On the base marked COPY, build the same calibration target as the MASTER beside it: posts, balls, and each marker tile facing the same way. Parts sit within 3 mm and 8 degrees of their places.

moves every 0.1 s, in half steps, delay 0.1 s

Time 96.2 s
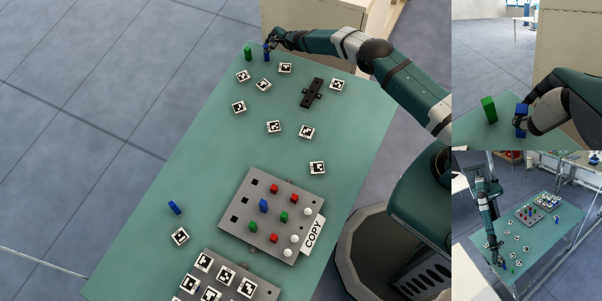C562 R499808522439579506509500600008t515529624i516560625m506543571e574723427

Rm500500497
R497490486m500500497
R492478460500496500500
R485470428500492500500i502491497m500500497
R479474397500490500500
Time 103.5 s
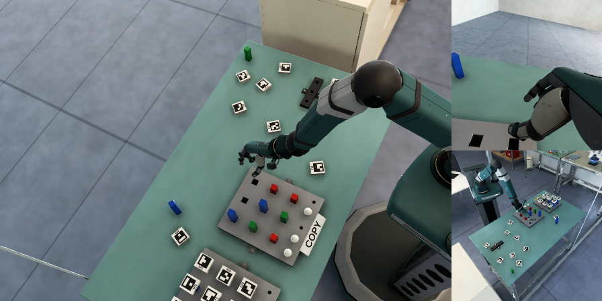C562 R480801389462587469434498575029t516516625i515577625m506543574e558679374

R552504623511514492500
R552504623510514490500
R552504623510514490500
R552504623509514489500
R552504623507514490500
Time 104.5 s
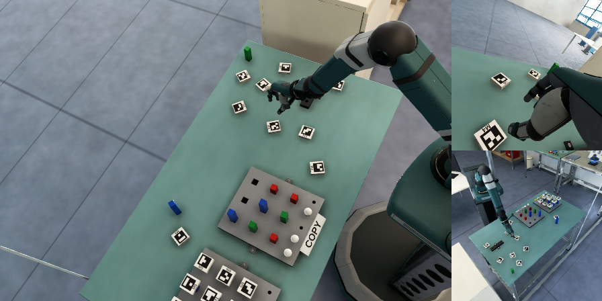C562 R505803451473596490452496588029t516516625i515577625m506543574e571680401

R553504622506510489500
R555504623506508489500
R555504623506508489500
R552504623503506489500
R552504623503506489500
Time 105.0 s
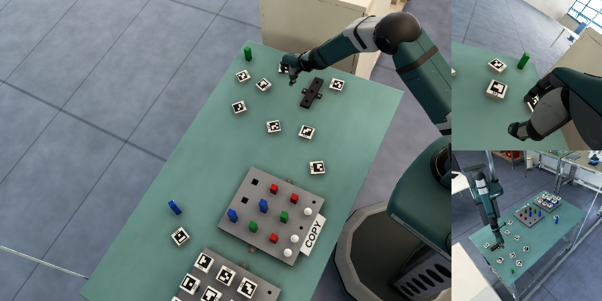C562 R519805482482598495459497591029t516516625i515577625m506543574e577686413

R553504622504506490500
R553504622504504490500
R553504622503502489500
R549504618503502489500
R542504599503502492500
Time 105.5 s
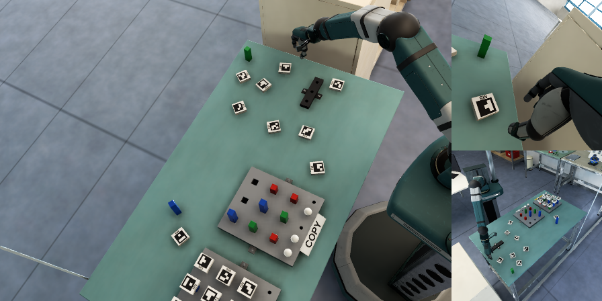C562 R532806513492600497462500592029t516516625i515577625m506543574e583699426

R534502574503502494500
R520500540
R508500514501500499500
hold
R500500500
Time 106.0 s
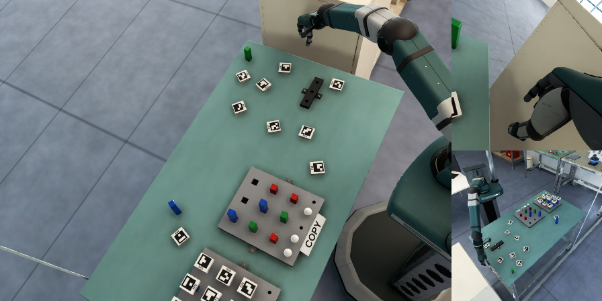C562 R537806526496600498463500593029t516516625i515577625m506543574e587711432

B501500501
B509500508
B524500521
B540501532
R493506504 B550501537
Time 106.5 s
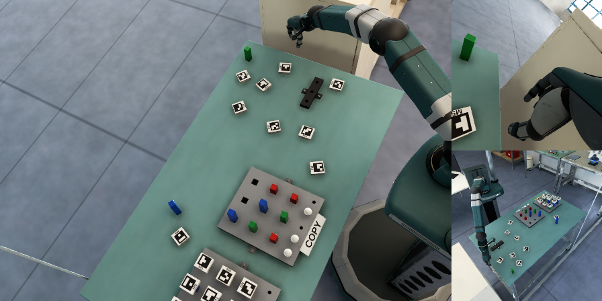C562 R523806524496600498457500591029t516516625i515577625m506543574e580711433

B553501540
B549501538
B539500531
B523499517
R506498500
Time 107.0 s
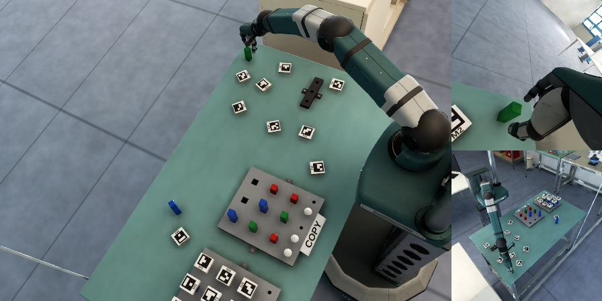C562 R480807523497600497445500584029t516517625i515577625m506543574e549711440

hold
R503496497
hold
hold
hold
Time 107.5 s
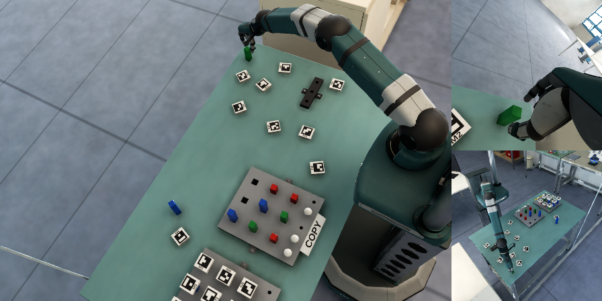C562 R480807524496600497446500584029t516517625i515577625m506543574e547711441

hold
R500500500
hold
hold
R497506506t499506500i500494500 B500500500
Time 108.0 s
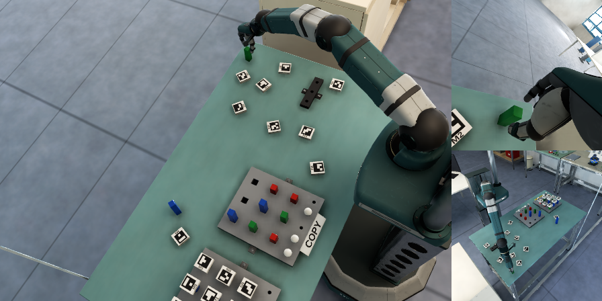C562 R480806523496600497445500584029t516517625i515577625m506543574e547711441

R496512510t499503500i500495500
R497522508t500506499i501494499m500500499
R499522504t500504500i500495500m499500500
R500524500t500504500i500495500
R499520499t500503500m500500501
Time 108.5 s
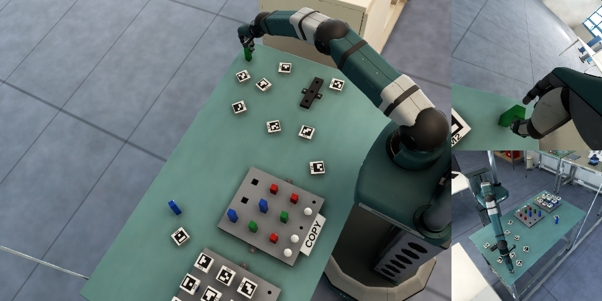C562 R480811525497600497445500584019t515523624i515570625m506543574e547715441

R500514500t500504500i500495500
R500506500500502503500t500504500
R501500501496514510500t500503499i500496499m500500499
R504498501491526517500t500502500i500499500m500501500
R507500501489538525500t500503499i500496499m500500499
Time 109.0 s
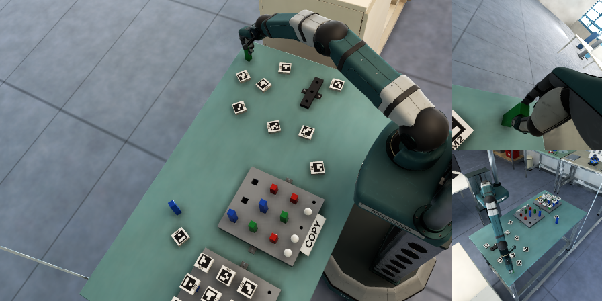C562 R480813525492600496451500587011t515528624i516564625m506543574e546717442

R508502500489544531500t501506499i501493499m500500497
R508502500490544535500t501508498i501491498
R508502500491542537500m500500497
R508502500493536533500t500506499i500495499m500500497
R507502499494526525500t499503499i500497499m500500497
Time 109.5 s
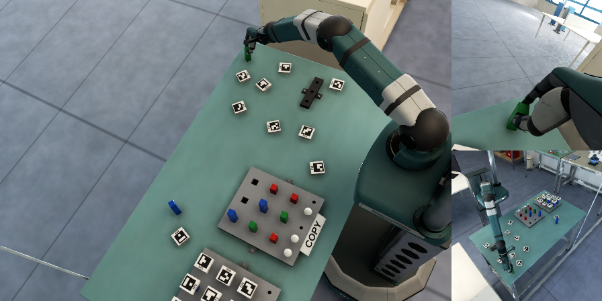C562 R480813525461592495486499599008t516530624i516562625m506543570e548713442

R503502500497514514500t499502500i500498500m500500497
Rt500501500i500499500
R500500500i500499500m500501500
Rt501500500i500500499m500500502
Rt500502500i500499500m500500503
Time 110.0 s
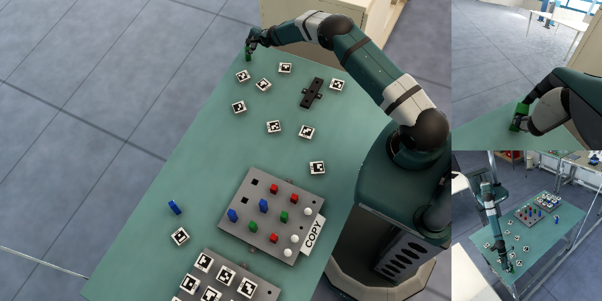C562 R481813525453588497495500600009t515529624i515562625m507544568e549712442

R500502500t501506499i501495499m500500501
Rt500508498i501492498m500500497
hold
R500496494t500509498i501491498m500500497
R500482472500498500500m500500497
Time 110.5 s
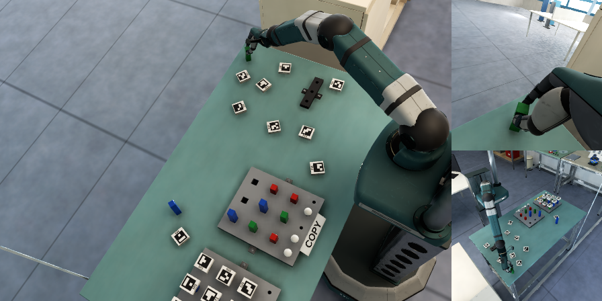C562 R481813525453588497495500600007t515530624i515561625m507544567e549712442

R502468442500496500500
R502464405500492500500m500501498
R502474380500488500500
R500486367499486499500
R499496366499486499500
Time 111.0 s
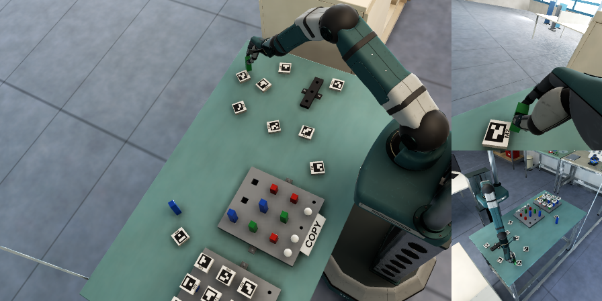C562 R481807504453588495488500599007t515531624i515561626m507545564e548697435

R499498363499484499500
R498498361499482499500
R496498360497482497500
R496498360496482499500
R498498359497480500500
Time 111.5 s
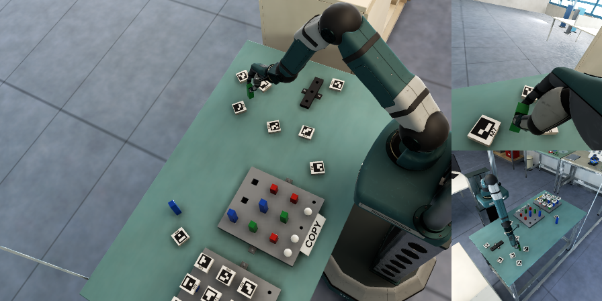C562 R482806469455589487474501597007t515531624i515561626m507545564e546684423

R498498359499478499500
R496498360499476499500
R495498361499476499500
R496498360499474499500
R495498359499472499500
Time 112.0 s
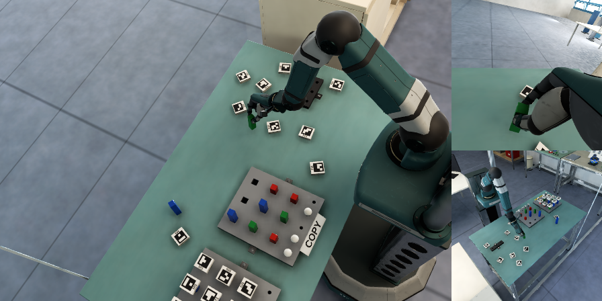C562 R483805435459589479456501590007t515531624i515561626m507545564e542676409

R496498357497472500500
R495498359497470500500
R495498359499468499500
R496498363499468499500
R496498383497474500500
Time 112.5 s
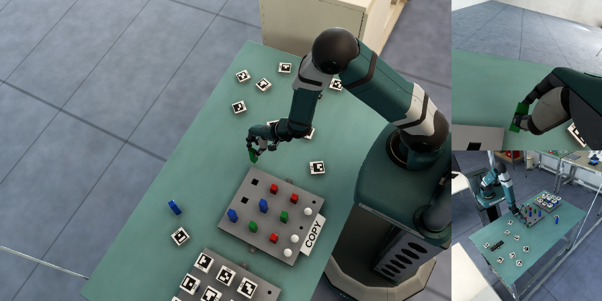C562 R483805400467589469434502575007t515531624i515561626m507545564e538673394

R497498407497480500500
R496498445499488501500
R499500476500494500500
hold
hold
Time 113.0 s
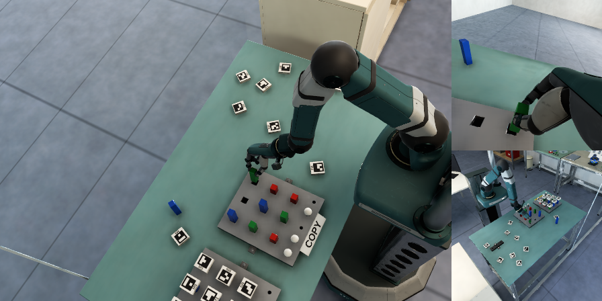C562 R483805385471589464425503566007t515531624i515561626m507545564e537672384

hold
hold
R497506494501496501500
R497512492506492503500
R499512493
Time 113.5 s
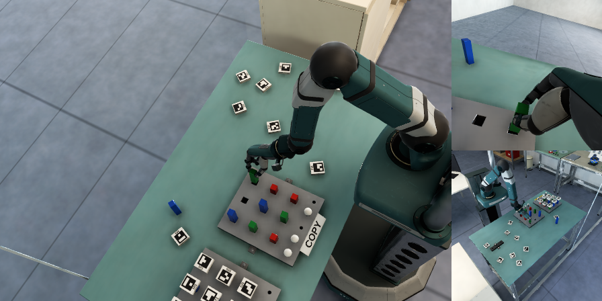C562 R482806384472589465424502565007t515531624i515561626m507545564e536672384

R500508497
R500508500
R500510500
R500510500
R500512500501498501500
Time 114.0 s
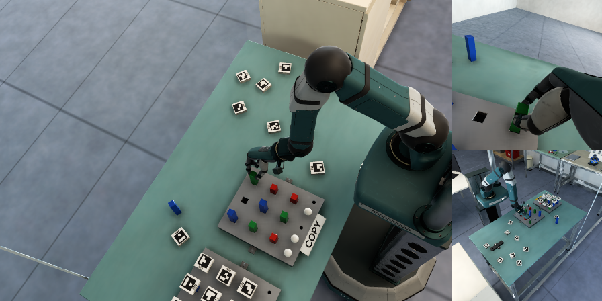C562 R482808383472589465423500564007t515531624i515561626m507545564e534675384

R500514497506494500500
R499514496507492499500
R499508496504494499500
hold
hold
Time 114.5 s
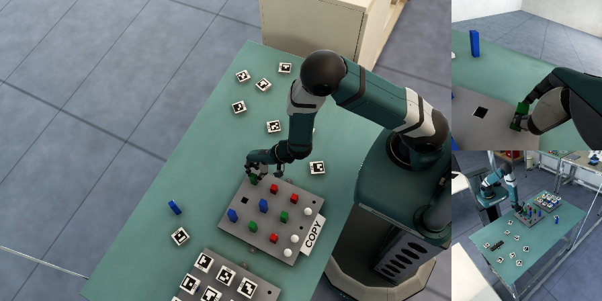C562 R482811383473591467420498560007t515531624i515561626m507545564e531678384

hold
Rt500506499i501494498m500500499
Rt500502499i500498499
R500500500t500499500i500501500m500500501
Rt500497500i500503500m500500501
Rt500495500i500505500
Rt500484500i500516500m500501503
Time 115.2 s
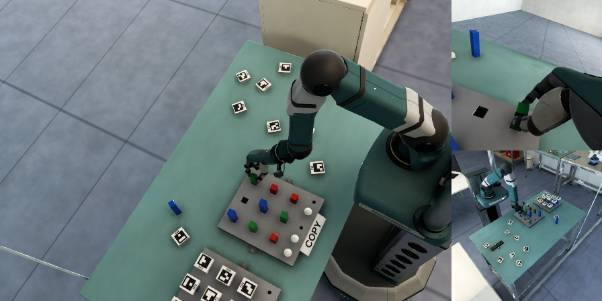C562 R482811383474591467420498560011t515528624i515564625m507545564e531678384

Rt500488500i500514500m500499507
Rt500492500i500509500m500498508
Rm499499506
Rm499500504
hold
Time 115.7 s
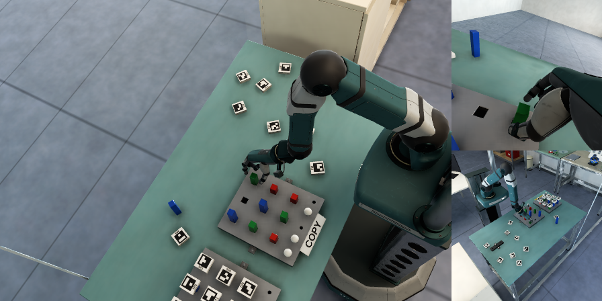C562 R482811383474591467420498560030t515516624i515577626m506544572e531678384

hold
R500494500
R500472500
R496452499
R465460490497500503500
R429482480493500507500
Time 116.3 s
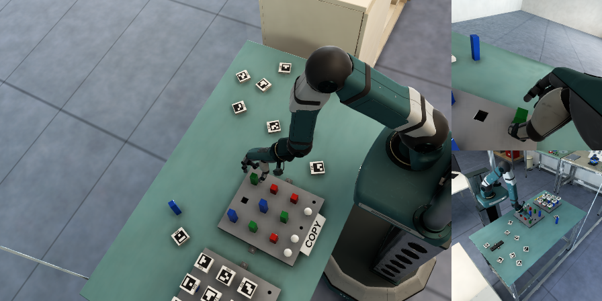C562 R482806383474591467420498560030t515516624i515578626m506544574e535673383

R398496469490502510500
R381496463487502510500
R376494460487502510500
R373494460486504511500
R374496461486504511500
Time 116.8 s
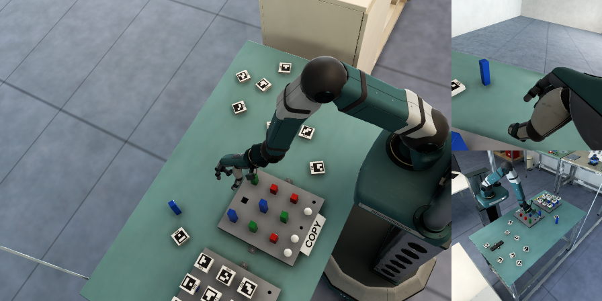C562 R456803375467585460421498561030t515516624i515578626m506544574e530678378

R374496461486504511500
R374496461484506510500
R377496464484506510500
R395496471487506510500
R422498479490504507500
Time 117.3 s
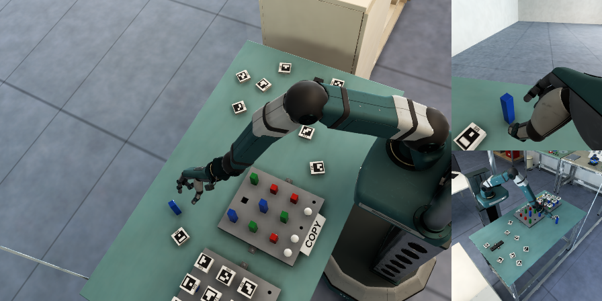C562 R424802364459577451424500564030t515516624i515578626m506544574e521692374

R458498489494502506500
hold
hold
hold
hold
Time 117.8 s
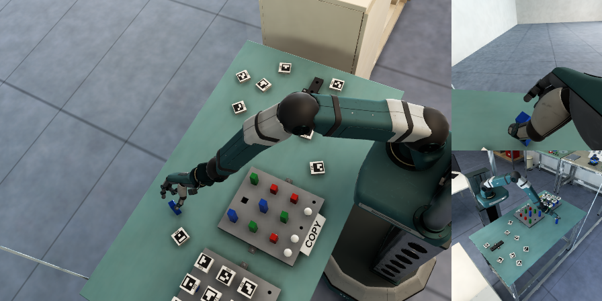C562 R413801361455573448425500566030t515516624i515578626m506544574e518699372

R500510503t500506500i500494500
R501522504t500512500i500488500
R501528504t500509500i500491500
R501526501t500505499i500495499
R501522501500500500500t500502500i500497500
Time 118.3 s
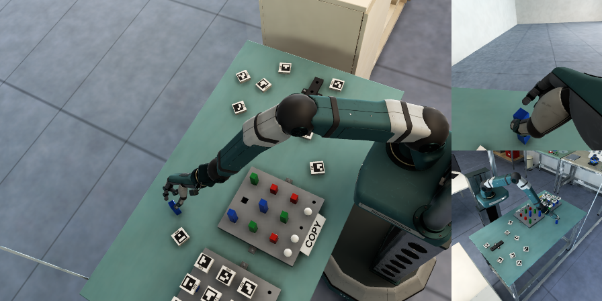C562 R413805361455573448425500566016t515525624i515569626m506544574e517701372

R500514500t500501500i500497500
R500508500t500505499i500493499m500500498
R500502500501498499500t500501500i500498500m500500501
R497498500511492492500t500505499i500495499m500500499
R496496499521484485500t501508499i501493498m500500497
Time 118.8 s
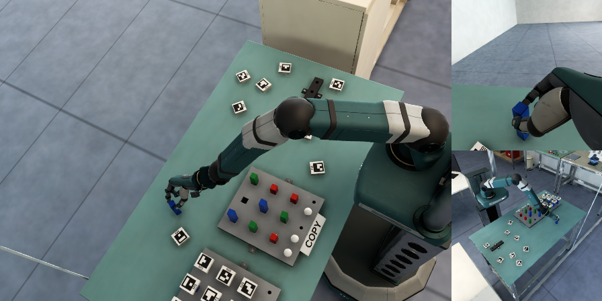C562 R413808361455573448424500566010t515528624i516563625m506544573e516704372

R494494497530474479500
R494494497535468476500t500506499m500500497
R494494497537464477500t500503499i500496499m500500497
R496496496535462482500t500502500i500498500m500500497
R496496496528466486500t500501500i500499500
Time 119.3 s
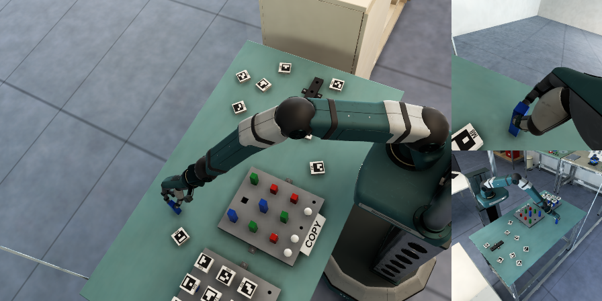C562 R413808361480591463411500546008t515530624i516562625m506544569e516703372

R496498496521474490500t500501500
R497498497513486496500t500500499i499500500m500500501
R500500497504494499500m500500503
R501500499i500501500
Rm500500503
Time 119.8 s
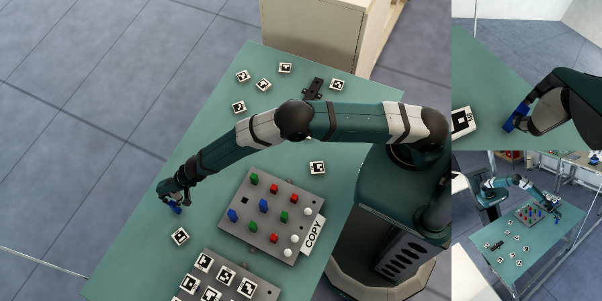C562 R412808361493597476404500529009t515529624i515563625m506544569e515705371

Rt500501500i500498499
Rt500505500i500494499
R500500500t500508499i501491498m500500497
hold
R504498501t501508498m500500497
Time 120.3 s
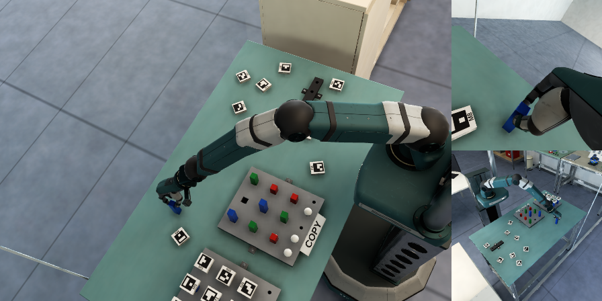C562 R413808361493597476404500529007t515530624i515561625m506544570e515705371

R523486503i501492498m500500497
R548474506500502500500t501509498m500500497
R579474509m500500497
R605480512499502499500
R616486512499504499500t501508498m500501498
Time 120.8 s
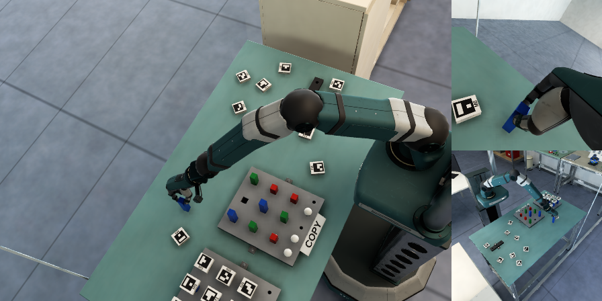C562 R424804362492597475404500529007t515531624i515561625m506544565e519695372

R619488512
R619488512499504499500
R616488512499504496500
R615490510499504496500
R610492512
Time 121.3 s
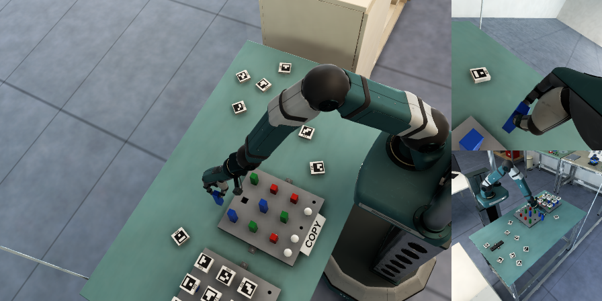C562 R454801365492596474405501533007t515531624i515562625m506545564e532677373

R593494509499502499500
R569496507499502499500
R537498503
R513500501
hold
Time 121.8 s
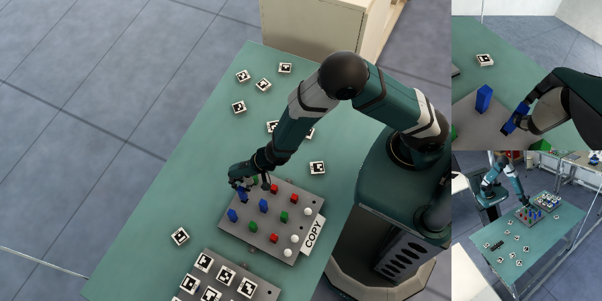C562 R472799367492596474406501534007t515531624i515562625m506545564e540669374

hold
R501506501497504500500
R500512503494508500500
R500516503
R499516501
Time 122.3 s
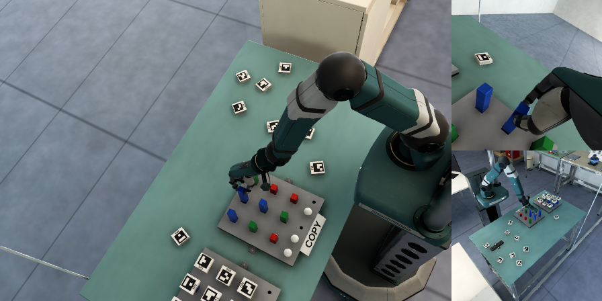C562 R473801367491596472407503537007t515531624i515562625m506545564e539669374

R501516501
R501514499
R501512496504492501500
R500512492510486501500
R500508494508488500500
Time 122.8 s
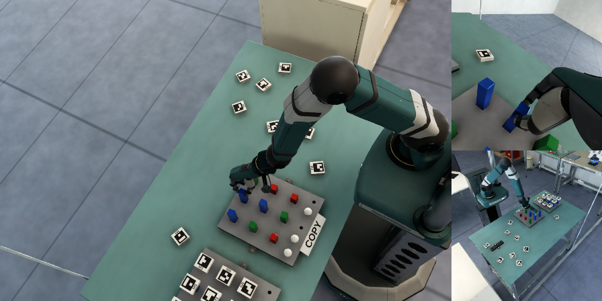C562 R473805367492596474406501535007t515531624i515562625m506545564e536672374

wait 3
Rt500506498i501494498m500500499
Rt500502499i500498499
Rt500499500i500501500m500500501
Rt500497500i500503500m500500501
Rt500495500i500505500
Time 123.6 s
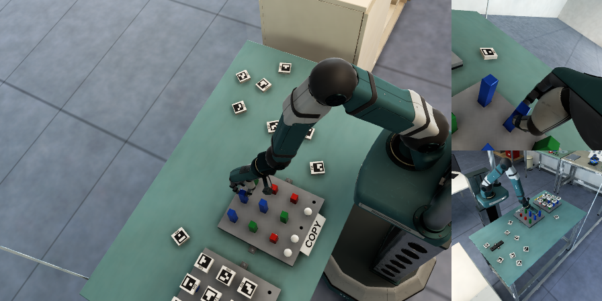C562 R473806366493597476405501531009t516529624i515563625m506545564e535673374

Rt500482500i500518500m500501503
Rt500482500i500520500m500499507
Ri500515500m500500506
Ri500506500m500500505
Rm500499504
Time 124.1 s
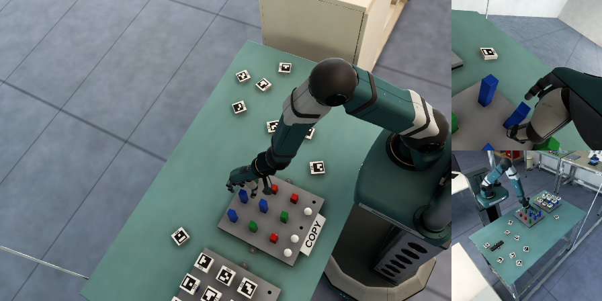C562 R473806366493597476405501531038t516511624i515583625m506544570e535673374

hold
Rm500499502
hold
Rm500500501
R500494500
R500472500
R501454504499502501500
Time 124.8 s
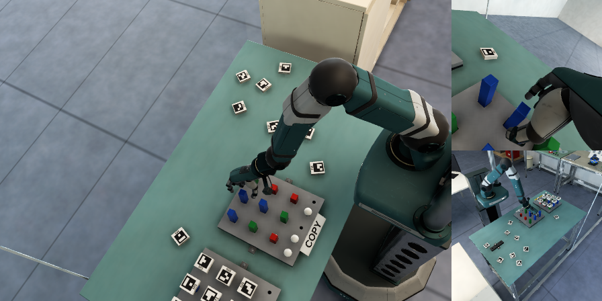C562 R473806366493597476405501531039t516510624i515584626m506543574e535673374

R514470531496514504500
R527502564491526506500
R539528593487538507500
R546536609486544511500
R552536618486548514500
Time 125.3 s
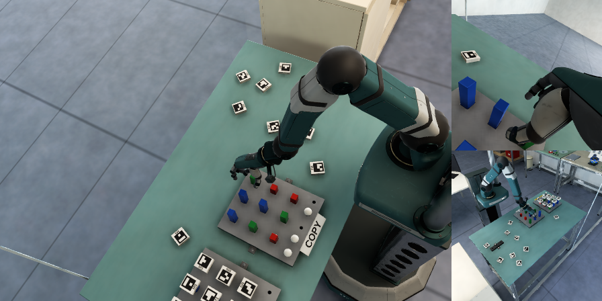C562 R477802377485595472411499546039t516510624i515584626m506543574e539670379

R553536619486550514500
R553538619486550514500
R553538622487550516500
R555538620489550517500
R555538620490550518500
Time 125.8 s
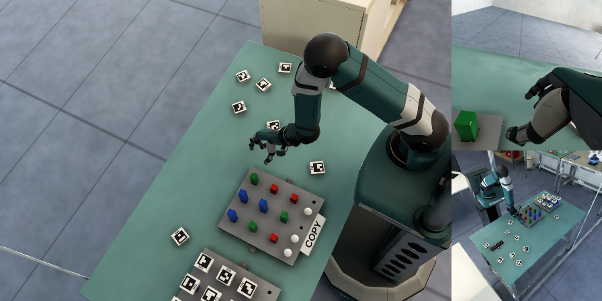C562 R489811406461588472439498580039t516510624i515584626m506543574e534679398

R553538619490550518500
R552536615490548518500
R545532596493540516500
R537526574496530513500
R522514543499516507500
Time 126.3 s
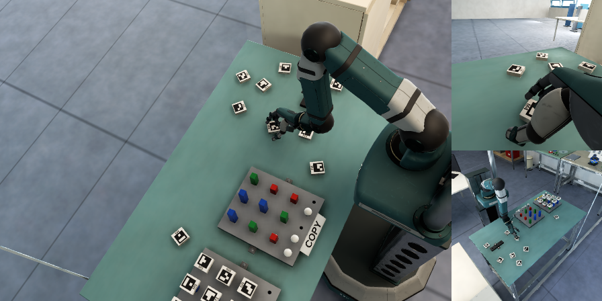C562 R500820434439578485476500597039t516510624i515584626m506543574e535693419

R510506518
hold
hold
R500508503501502501500t499505501i500495500
R500518503500502503500
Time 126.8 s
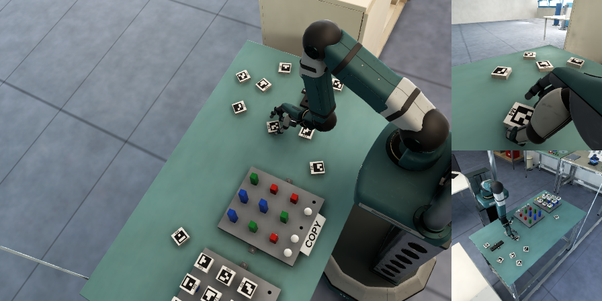C562 R503822439436576489483500599039t516510624i515584626m506543574e536696423

R500522503i500495500
R499518501t500503500i500495500
R500510500t500503500i500495500
Ri500495500
Rt500504500i500494500
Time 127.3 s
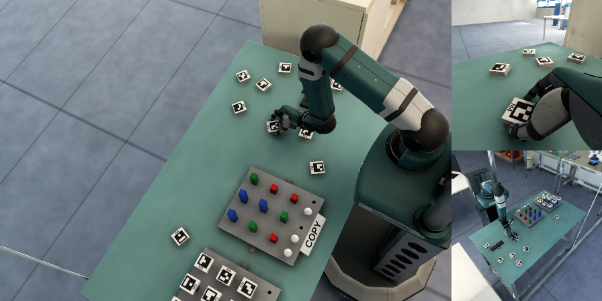C562 R503826439434575489484500599030t515515625i515576626m506543574e535701425

Rt500500499i500499500
Rt500504499i501496499m500500499
Rt500508499i501492499m500500497
R500498497t500510499i501491498
R496478482500494500500t500511499i500491499m500500497
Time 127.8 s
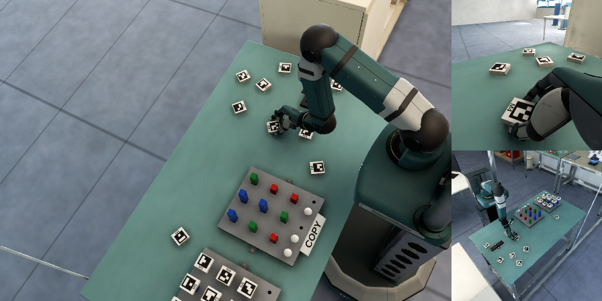C562 R503826439435575489484500599027t516516624i516573625m506543572e535701425

R489456458501488499500i500490498m500500497
R482448425501480499500m500500497
R475452398500474500500i501490498m500500497
R469456387500470500500
R468456383500468500500m500500497
